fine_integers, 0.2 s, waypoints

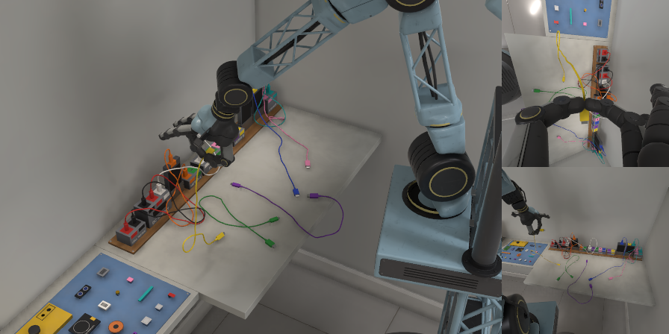R 654 47 1180, 37 -12 -92, 89 -26 39, 0, tips 0 -13 158, 30 115 165, 0 7 161, -30 114 165. Base. Camera 116 1435 2290, 22 -76 -61, -96 -27 -2
65427,4700,117980,22402,16757,3208,0,0,-1265,15848,3034,11461,16487,0,725,16118,-3034,11380,16525,0,0,0

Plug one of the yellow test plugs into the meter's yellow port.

64632,4705,122731,23779,14928,3920,0,0,-516,15400,3034,11428,16512,0,-476,15368,-3034,11382,16548,10,-1,0
